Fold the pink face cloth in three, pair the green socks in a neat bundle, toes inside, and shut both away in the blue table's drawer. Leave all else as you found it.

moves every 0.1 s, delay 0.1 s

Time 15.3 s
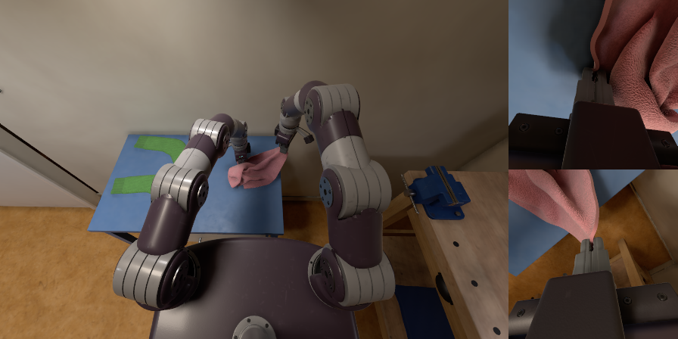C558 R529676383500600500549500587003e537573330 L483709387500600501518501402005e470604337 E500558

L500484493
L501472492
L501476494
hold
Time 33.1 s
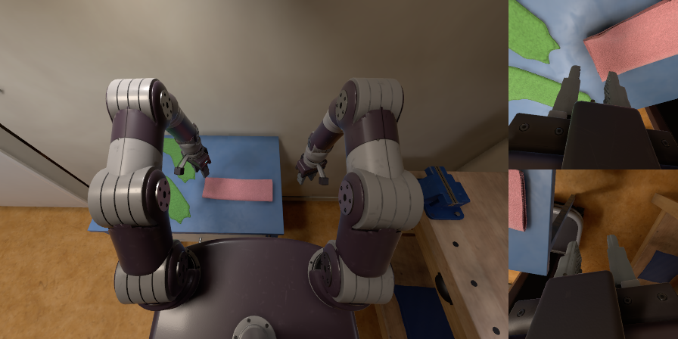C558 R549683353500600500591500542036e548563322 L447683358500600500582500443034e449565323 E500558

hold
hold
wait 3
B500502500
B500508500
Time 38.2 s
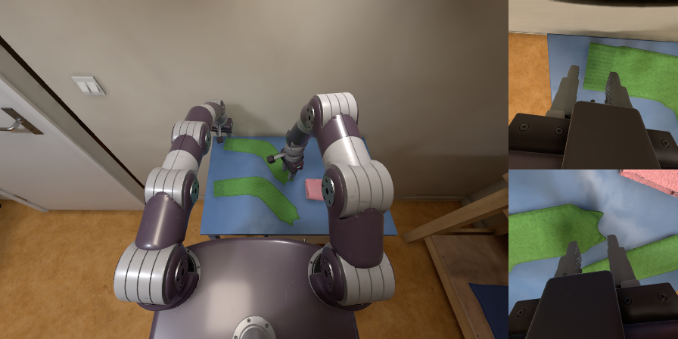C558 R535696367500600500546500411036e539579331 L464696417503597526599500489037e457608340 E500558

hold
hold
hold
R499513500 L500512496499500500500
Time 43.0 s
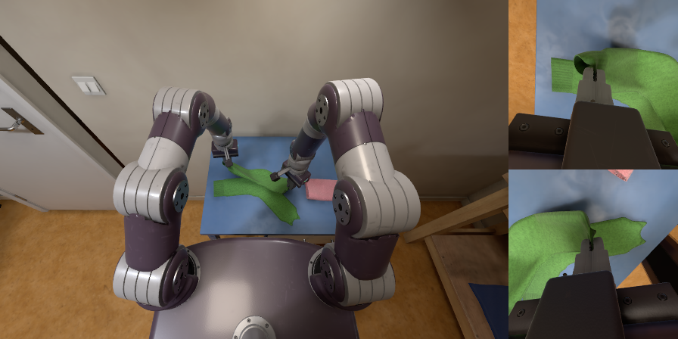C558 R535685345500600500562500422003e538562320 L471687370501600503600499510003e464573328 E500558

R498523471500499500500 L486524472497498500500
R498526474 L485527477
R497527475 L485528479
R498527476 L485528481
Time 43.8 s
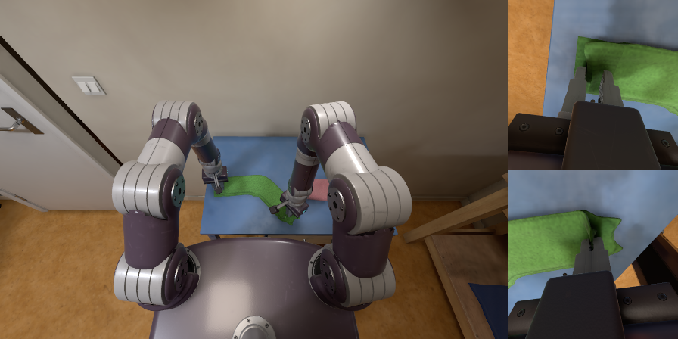C558 R535705326501600500564499423003e535577323 L460707353500600500599500512026e458583331 E500558

Re506502473 L492499498
Re506502473
Re506502473
Re506502473
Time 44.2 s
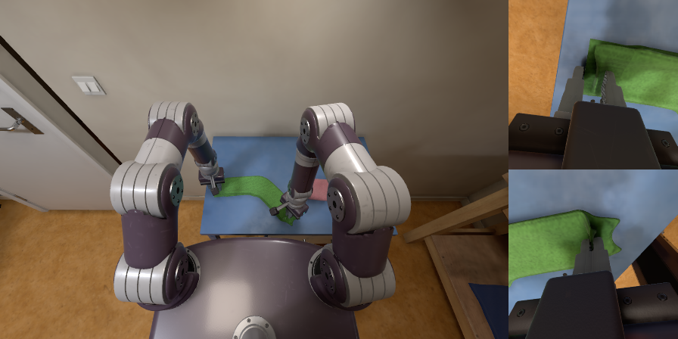C558 R535706325501600500564500423003e535579324 L457708353500600500599500512026e456583331 E500558

Re506502473
Re506502473 L500499499
Re506502473
Re506502473
Re506502473
R501499499
Re506502473
hold
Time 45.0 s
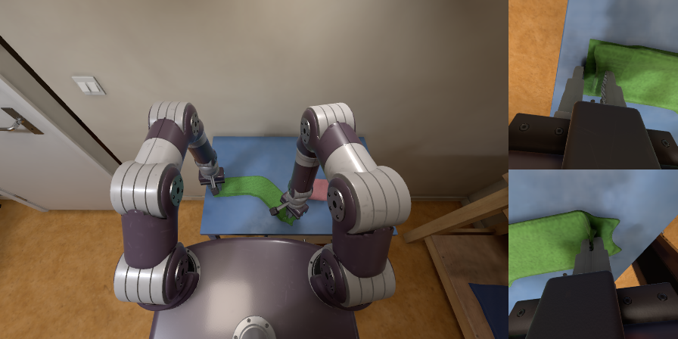C558 R535705325500600500564499423003e535578323 L457708353500600500599500512026e456583331 E500558

hold
R498496500500498500500 L499497499500501500503
R487481505500493500500 L491485498500508500500
R475465512500488500500 L483473497501515500500
R469457515500486500500 L478468495500519500503
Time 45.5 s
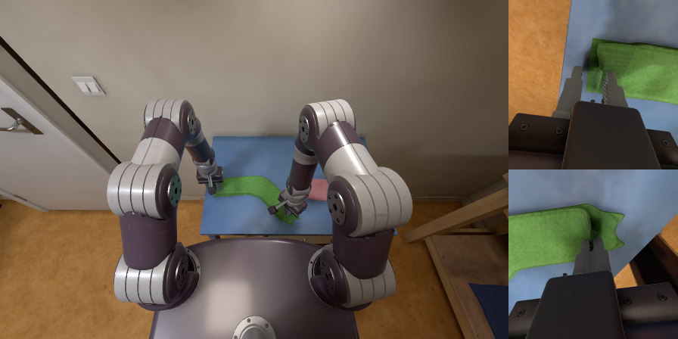C558 R531701327500600500568500427003e533576322 L455704352500600500600500505029e454581330 E500558

R469457516500485500500 L476468493500519500504
R470464517500484500500 L473472490499519500500
R470473516499485500500 L470478485499520501500
R470482515499485500500 L467484480499520501500
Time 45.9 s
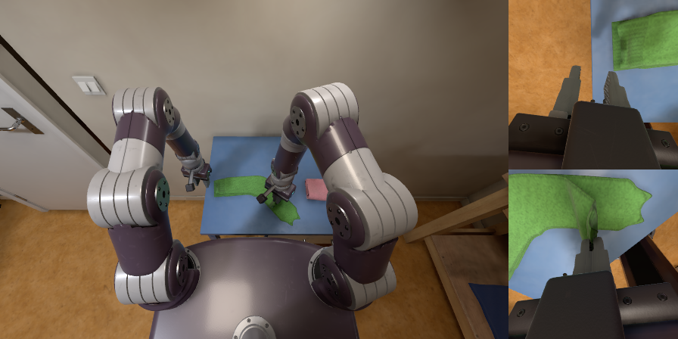C558 R519685334501600500582500443003e527562315 L445692350501600500597500477033e448570325 E500558

R471489514500485500500 L464488476500520501500
R472494513500485501500 L462491473500520500500
R472496513500486501500 L461493471500520501500
R472497513500486501500 L461493471499519501500
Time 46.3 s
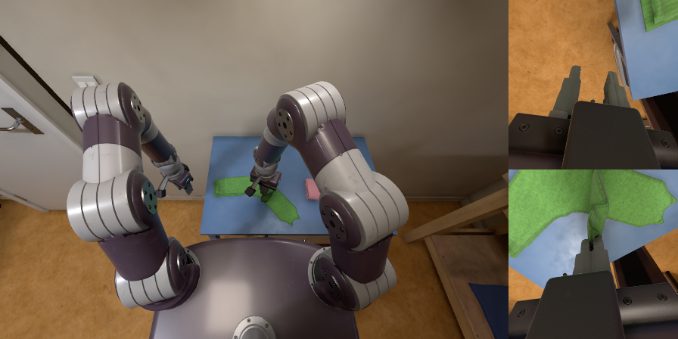C558 R507681339501600499592499462003e521560313 L430687340501600501587500450033e438564318 E500558

R471499514501485501500 L462493471499519501500
R467506517501483501500 L464493473499518501500
R463513519500481500500 L469494476499516501500
R463522519500482500500 L479496485500511501500
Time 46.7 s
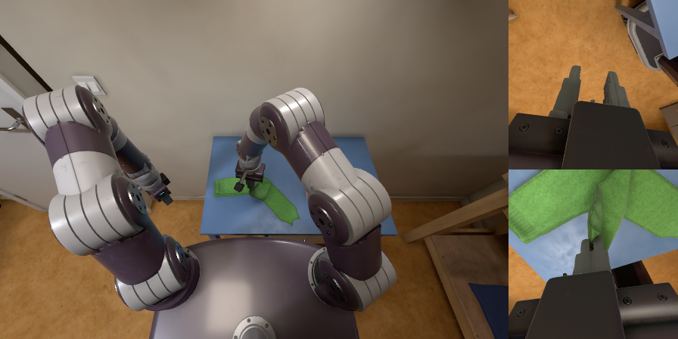C558 R494682346501600500599499483003e515564314 L415684329501600500571500429033e427561310 E500558

R464529518500483501500 L490498492500505501500
R467533517501484502500 L497499496
R470533515501487502500
R476530511501492501500
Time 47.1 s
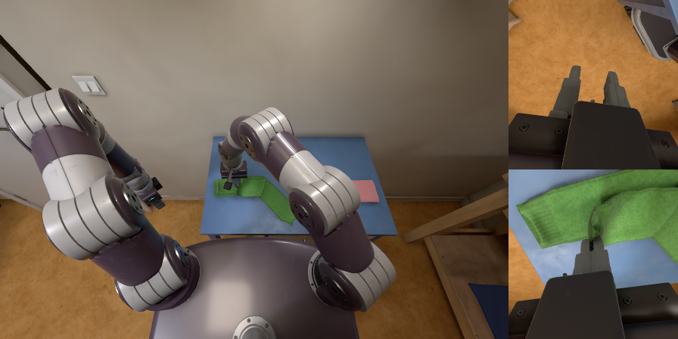C558 R479694353501600499600499507003e505580319 L411684326500600500566500425033e423560307 E500558

R482526508501497501523
R489515505
R494504503
hold
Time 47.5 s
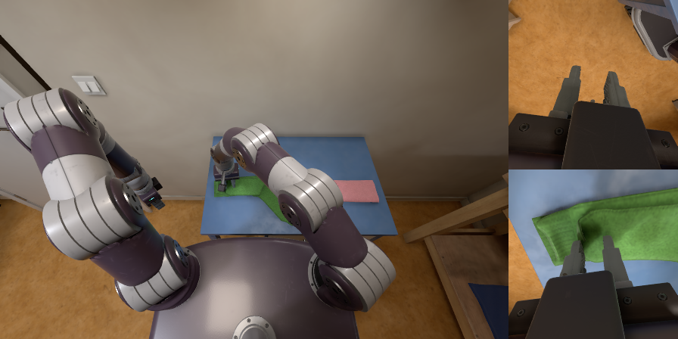C558 R472703357501600499599499512026e500593321 L411684326500600500566500425033e423560307 E500558

R500498500
hold
hold
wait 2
L501499499500501500500
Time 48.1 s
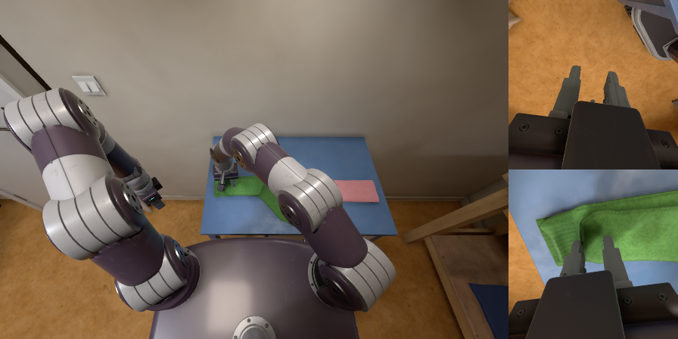C558 R471702357500600500599500512026e500593321 L411684326500600500566500425033e423560307 E500558

hold
R502499499
hold
hold
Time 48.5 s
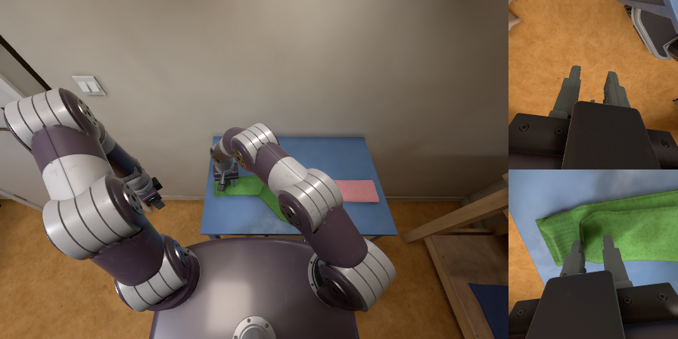C558 R471702357500600500599500512026e500593321 L411684326500600500565500424033e423560307 E500558

hold
R498482500500500500506
R499466500500501500508
R515468492501508500500
R536482480500517500500
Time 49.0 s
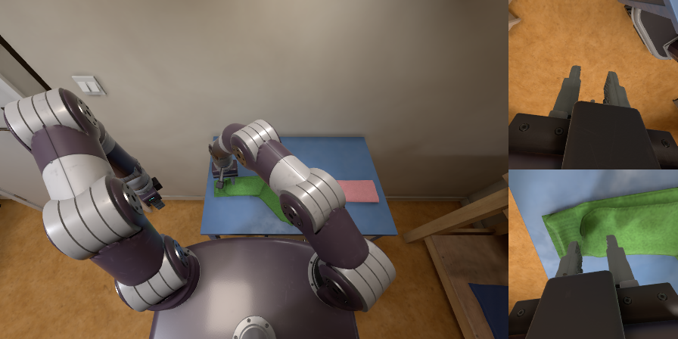C558 R471696357500600500599500511034e501588320 L411684326500600500565500424033e423560307 E500558

R550493472500522500500
R556499470499523500500
R557503469499523499500
R557504468499523499500
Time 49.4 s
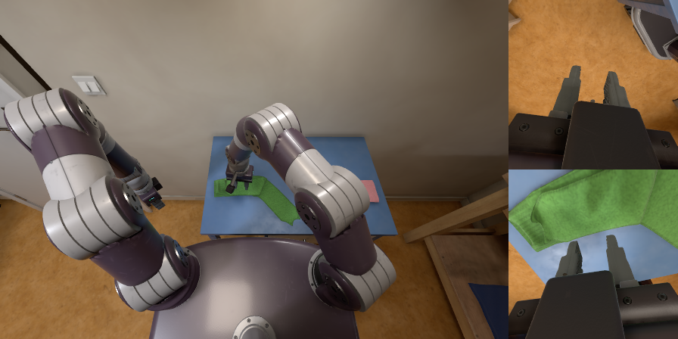C558 R488692348499600500599501484034e509575318 L411684326500600500565500424033e423560307 E500558

R557504468500523499500
R557503468500524499500
R556503469500524499500
R557503469500524500500
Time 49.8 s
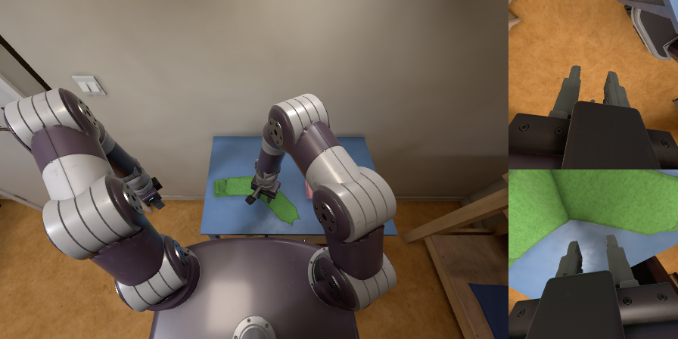C558 R512694336500600500588500452034e520569318 L411684326500600500565500424033e423560307 E500558

R557504469499523500500
R553503470499522500500
R533502481500514500500
R513500492500506499500
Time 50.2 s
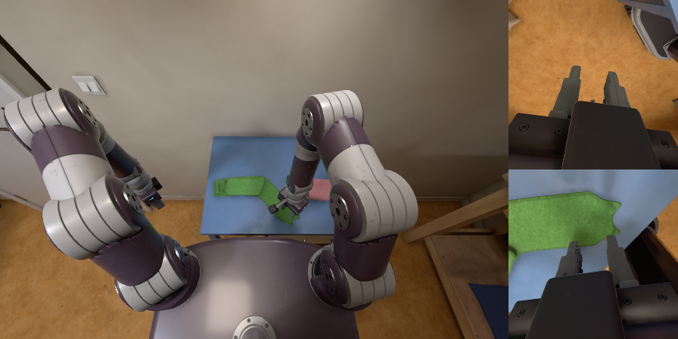C558 R534695324499600500568500426034e536568320 L411684326500600500565500424033e423560307 E500558

Re503503476
Re501502476
hold
hold
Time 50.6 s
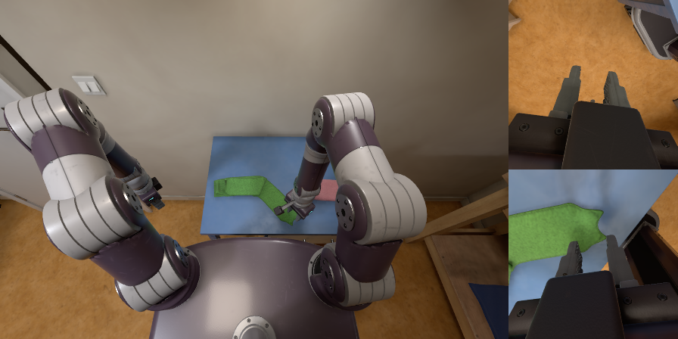C558 R538696322500600500564500423034e538569319 L411684326500600500565500424033e423560307 E500558

R500513500
R499526501
R499529501
R499524500
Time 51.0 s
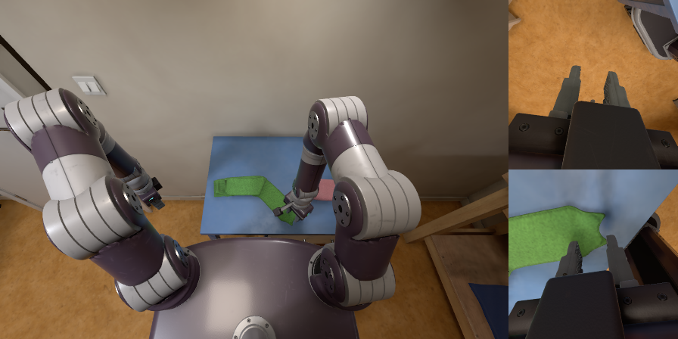C558 R537701323500600499564499423034e537574322 L411684327500600500565500424033e423560308 E500558

R500517498
R500511498
R501505499
R501502499500500500503 L501499499
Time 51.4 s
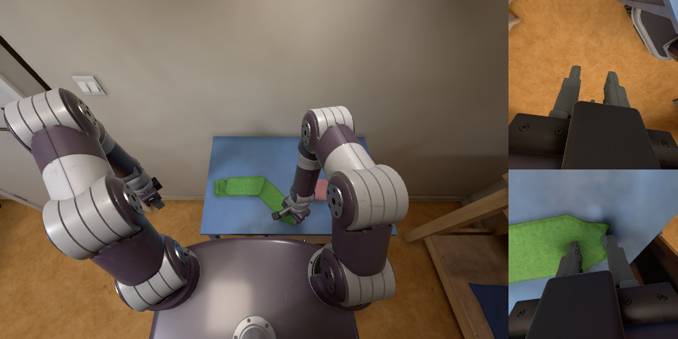C558 R537709323500600500564500423034e536582325 L411684326500600500565500424033e423560307 E500558

hold
hold
R501502499500500500497
hold
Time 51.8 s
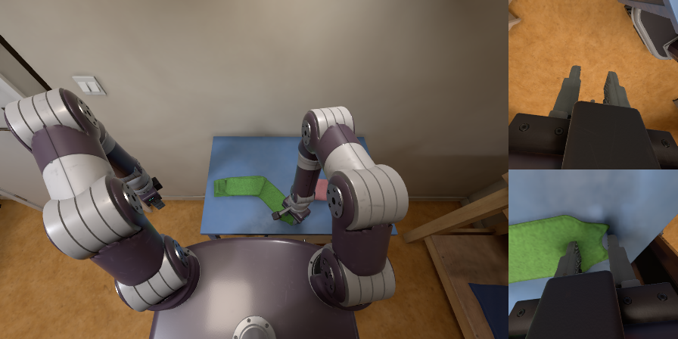C558 R537709323500600500564500423037e537582325 L411684327500600500565500424033e423560308 E500558

hold
R499502501499500500490
R498502503499500500490
R497502504500500499490
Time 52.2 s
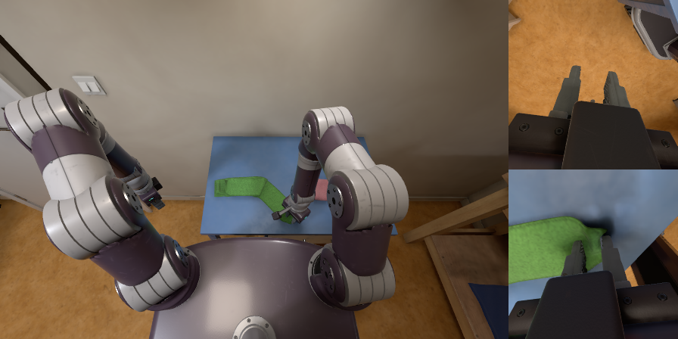C558 R537709323500600500564500423023e537582325 L411684327500600500565500424033e423560308 E500558

R496502504500500499490
R496502505500500500490
R497502505500500500493
R498501504500500500495
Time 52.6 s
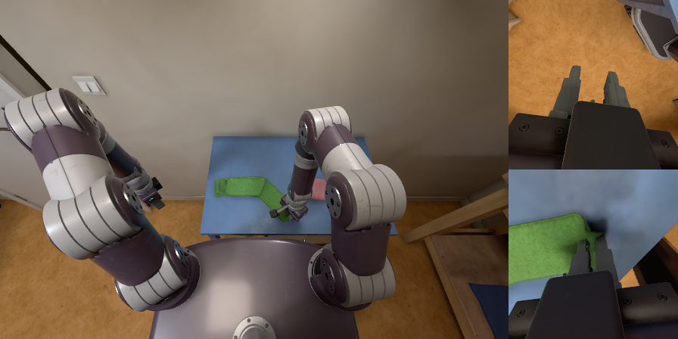C558 R535709325500600500564500423011e535582325 L411684327500600500565500424033e423560308 E500558

R498498502
R497484503
R496472504
R498476502
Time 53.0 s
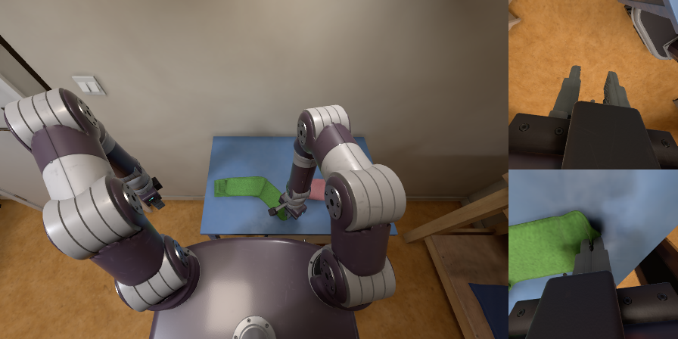C558 R534706326500600500564500423003e534579324 L411684326500600500565500424033e423560307 E500558

R500490500
hold
hold
hold
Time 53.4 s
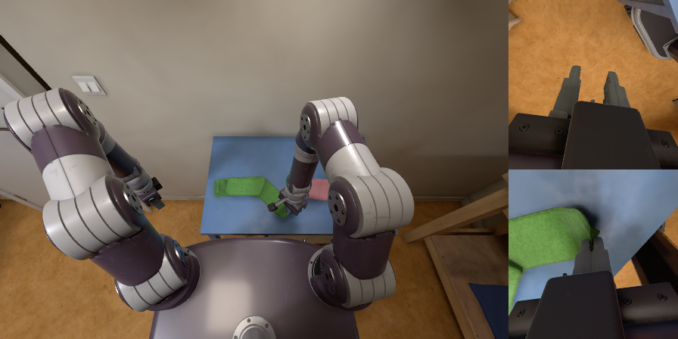C558 R533701327500600500564500423003e534574322 L411684326500600500565500424033e423560307 E500558

hold
hold
R487483505500493500500e490484498 Le500500499
R475467512500486500500e484471485
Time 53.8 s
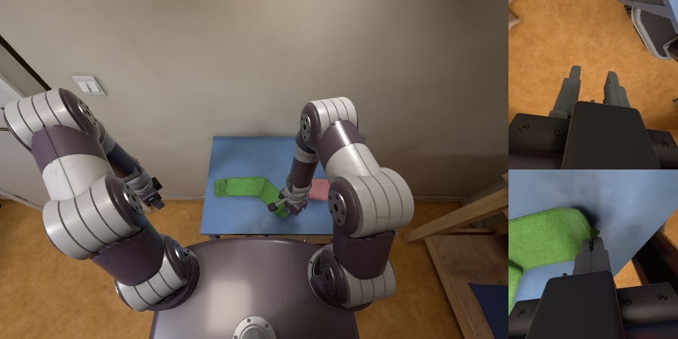C558 R533701327500600500564500423003e534574322 L411684326500600500565500424033e423560307 E500558

R468461515500482500500
R467465515500481500500
R465471516500481500500
R465480517499481500500
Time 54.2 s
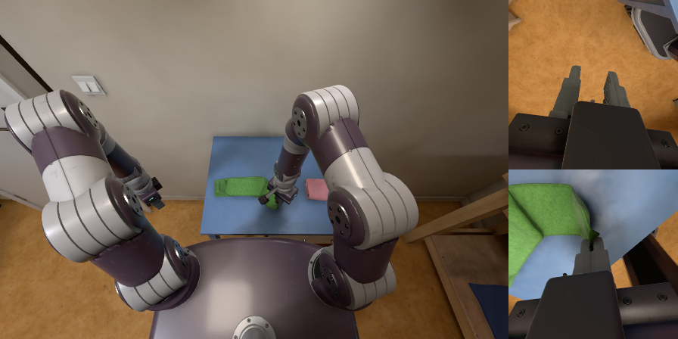C558 R521687333500600500579500439003e528562315 L411684326500600500565500424033e423560307 E500558

R465487517499481500500
R464492517500482501500
R464496517500482501500
R464500517500481501500
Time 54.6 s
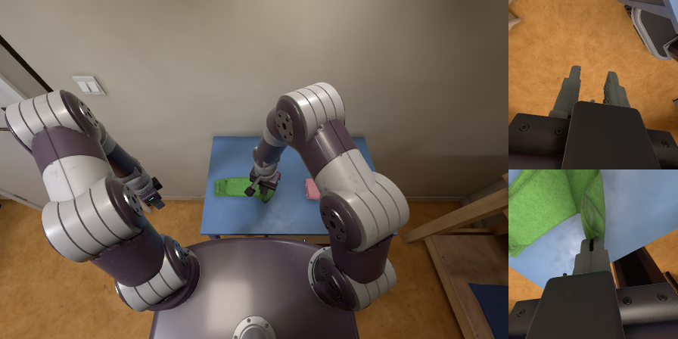C558 R506681340501600500593499463003e520561313 L411684326500600500565500424033e423560307 E500558

R464506518500481501500
R463513519500482501500
R464520519500483501500
R465526518501483501500
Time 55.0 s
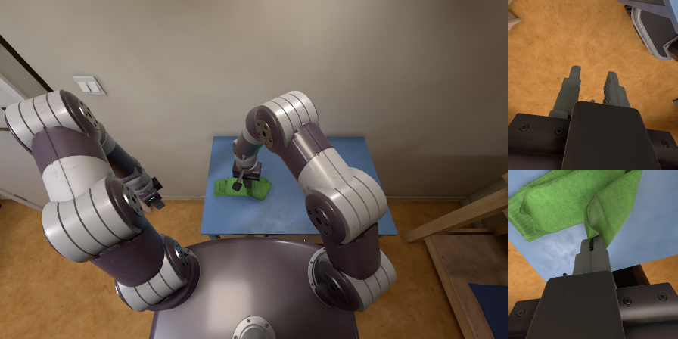C558 R491683348501600499599499488003e512568316 L411684326500600500565500424033e423560307 E500558

R468529515501485501500
R472530513501488501500
R478528511501493501500
R484524508501497501523
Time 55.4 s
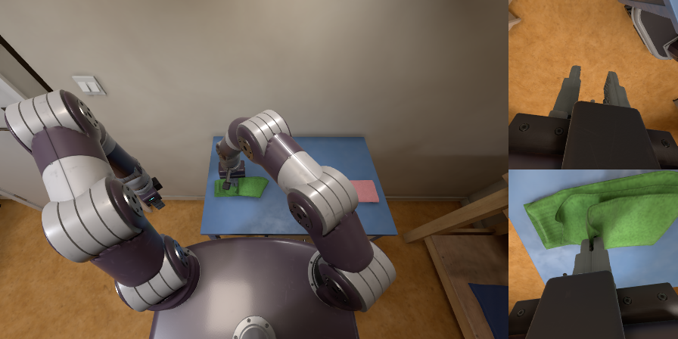C558 R477695354501600500600499509003e503583320 L411684326500600500565500424033e424560306 E500558

R490513505
R494504503
hold
R500498500
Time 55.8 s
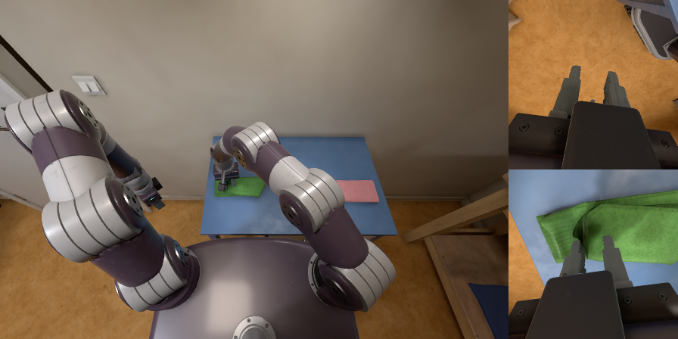C558 R472701357501600500599499512026e500591321 L411684326500600500565500424033e424560306 E500558

hold
hold
hold
hold
R498481501500500500506
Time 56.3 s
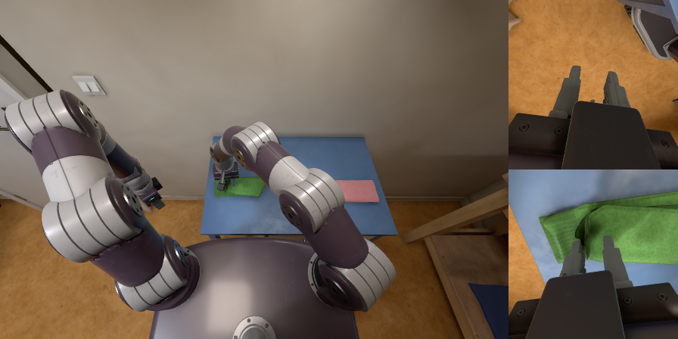C558 R471701357500600500599500512026e500591321 L411684326500600500565500424033e424560306 E500558

R500466503500500500515
R519469503
R544485501499500500507
R559498500
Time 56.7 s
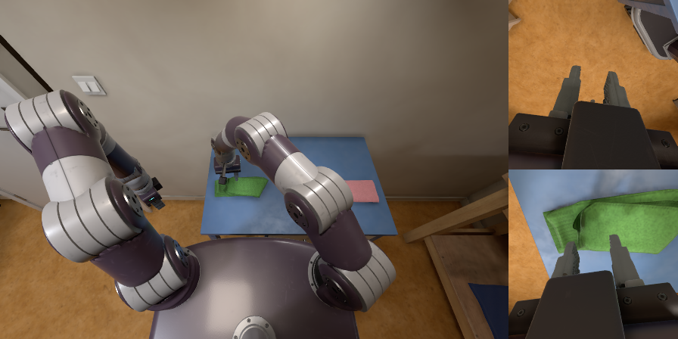C558 R476691358500600500599500512048e503584320 L411684326500600500565500424033e424560307 E500558

R565504500500500500508
R566506499500500499500
R561506499
R540504499
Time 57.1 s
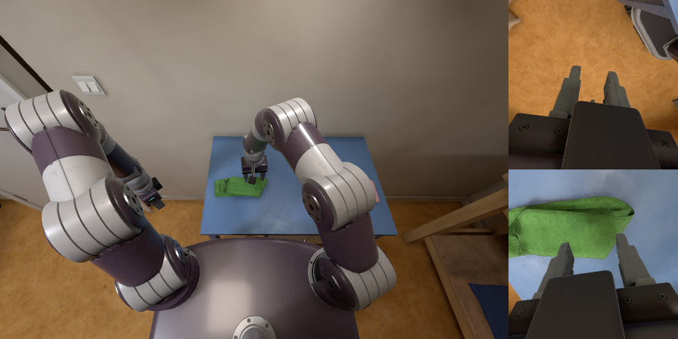C558 R502693359500600500599500512056e516577324 L411684326500600500565500424033e423560306 E500558

R516501499
hold
hold
hold
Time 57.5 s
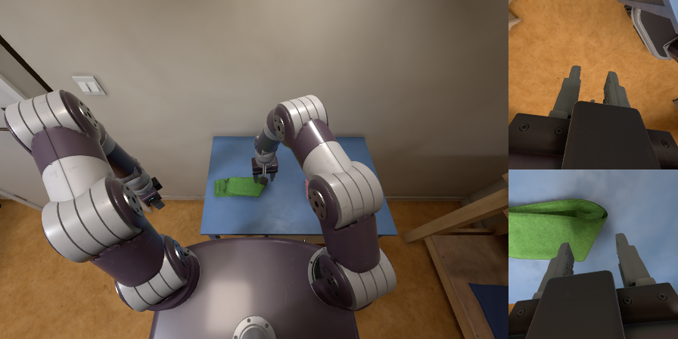C558 R508693359500600500599500512056e522576326 L411684326500600500565500424033e423560306 E500558

hold
R502513499
R501527499
R501532499
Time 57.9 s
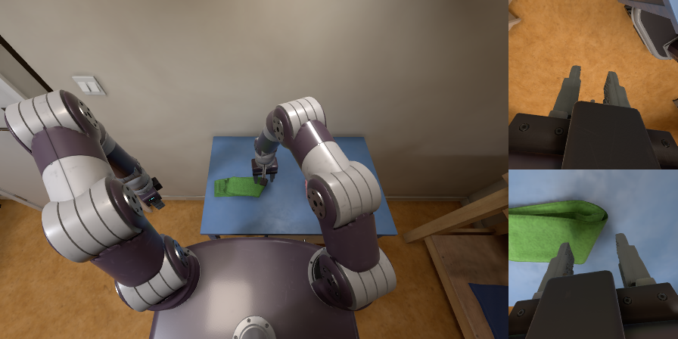C558 R508697359501600500599499512056e521578326 L411684326500600500565500424033e423560307 E500558

R501527500
R501519499
R501511498
hold
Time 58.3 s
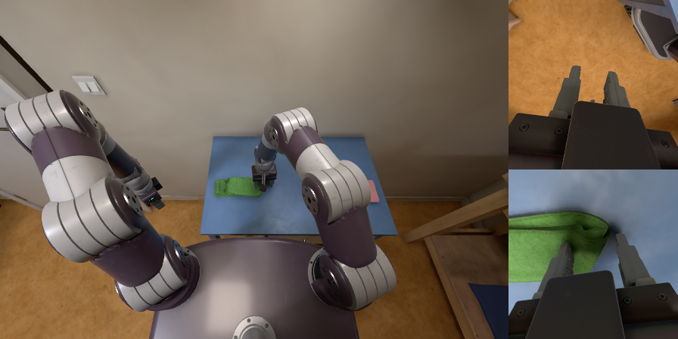C558 R508707359501600500599500512056e520588329 L411684326500600500565500424033e423560306 E500558

R501503499
hold
hold
R497503498500500500481
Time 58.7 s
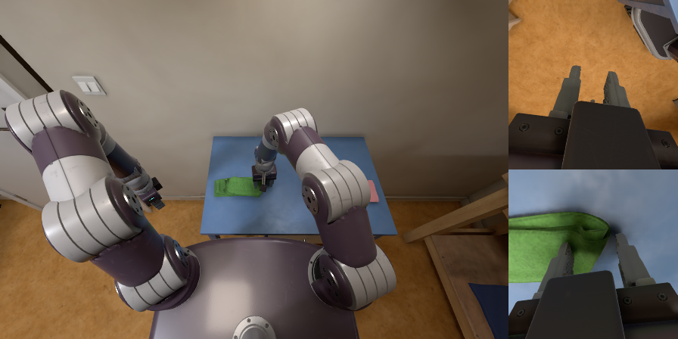C558 R508707360500600500599500512056e520588330 L411684326500600500565500424033e423560307 E500558

R493502498500500499463
R491502497500500499500
R492502497500500499490
R491502497500500500490
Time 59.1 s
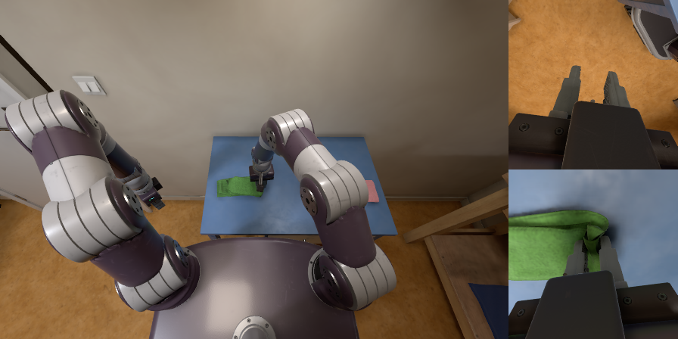C558 R505707359500600500599500512011e519588329 L411684326500600500565500424033e423560307 E500558

R491501497500500500495
R493501497500500500495
R497499498
R498491498
